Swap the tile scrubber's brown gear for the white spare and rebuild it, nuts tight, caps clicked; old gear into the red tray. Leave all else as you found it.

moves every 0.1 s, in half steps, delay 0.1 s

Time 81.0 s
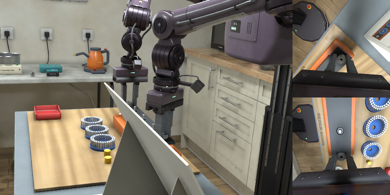C514 R488585557500600499416500445027e502474619 L514585482500600500461500408027e569489441

R502498504501392502500 L499498503500392500500e495496503
R500498504500398500510 L501498502500398500510
R499498503500434500508 L501498502500434500508
R499498503499474503500 L501498502500472500500
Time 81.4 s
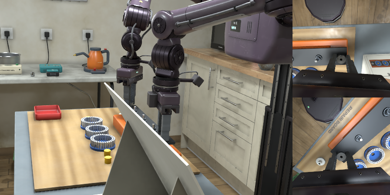C514 R488585557501600500470500404027e502472618 L514585482500600500528500404027e569489441

R499498503499492503500
hold
hold
hold
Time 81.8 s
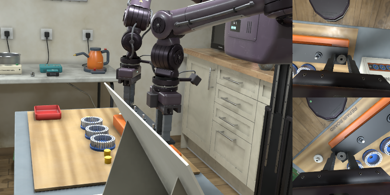C514 R488585558500600500474500403035e502472618 L514585482500600500532500405035e569490441

hold
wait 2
R503498501500548500500 L501498502500546500500e492486507
R503498501500594500500 L501498502500592500500
R501500502500608500500 L501498502500608500500
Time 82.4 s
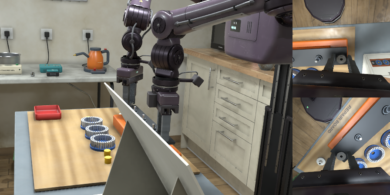C514 R488585558500600500442500419035e502475619 L514585482500600500497500400035e568487441

R501500502500608500500 L503500501498608501500e491482509
R503498501500608500500 L503498501498608501500
R503498501500608500500 L503498501500610500500
R503500501500610500500 L501498502500610500500e493480508
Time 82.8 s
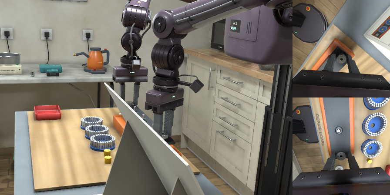C514 R488585558500600500401500488035e501481622 L514585482500600500424500435035e568484442

R503500501500610500500 L502498499500608500500
R503498501500608500500 L502498499500608500500e492478511
R503498501500608500500 L503500501500608500500
R503500501500608500500 L501498502500608500500
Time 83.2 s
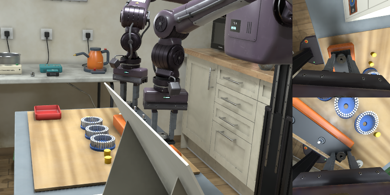C514 R488585558500600500425500566035e500486625 L514585482500600500401500513035e567479444

R503500501500608500500e498516501 L503498501500610500500e496496505
R503498501501610502500e499498494 L503498501500610500500
R503498501501610502500e499498494 L503498501500608500500e496504502
R503498501500608500500e499508498 L503498501498608501500
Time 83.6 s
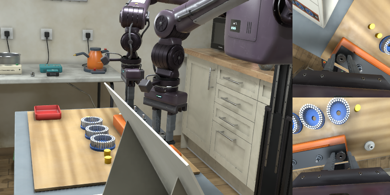C514 R488585558500600500499500600035e500488625 L514585482500600500443500582035e566477445

R503500501500608500500e499500494 L502500499500608500500e499506498
R503500501500608500500 L501498502500610500500
R503498501500608500500e500500496 L503500501500608500500e499504498
R501500502500610500500e499498494 L501498502500608500500
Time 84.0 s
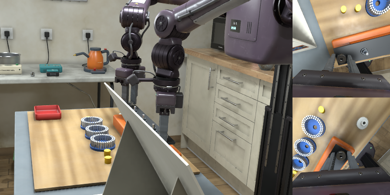C514 R488585558500600500573500568035e500488625 L514585482500600500523500597035e567478445

R503498501500610500500 L502498499500610500500e496504502
R503498501500608500500e499500494 L503498501500610500500e499508498
R503500501500608500500e499496494 L503500501500608500500
R502498499500608500500e499498494 L501498502500608500500e495502503
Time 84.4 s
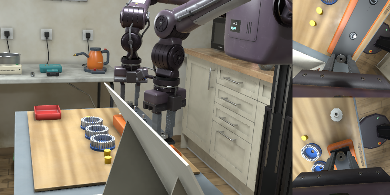C514 R488585557500600500600500491035e500488625 L514585482500600500588500548035e566477445

R503500501500602500482e499498494 L503498501498602501482
R501498502500566500500 L503500501500566500500
R503498501500528500500 L503498501500528500500
hold
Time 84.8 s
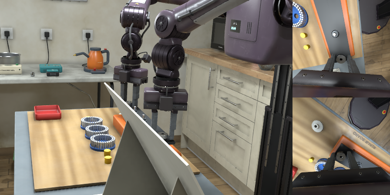C514 R488585558500600500582500443032e500488625 L514585482500600500600500499027e566477445

hold
hold
hold
hold
R503498501499454498500 L503498501500454500500
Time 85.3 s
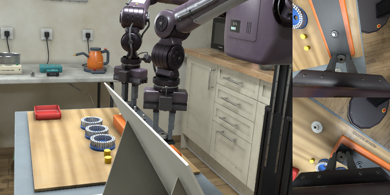C514 R488585558500600500582500443026e500488625 L514585482500600500600500498026e566476445

R503498501499406498500e500482491 L503498501500406500500
R503498501500392500500 L503498501500392500500
R504498500500392500500 L503498501500392500500
R504498500500392500500e500478484 L503498501500392500500
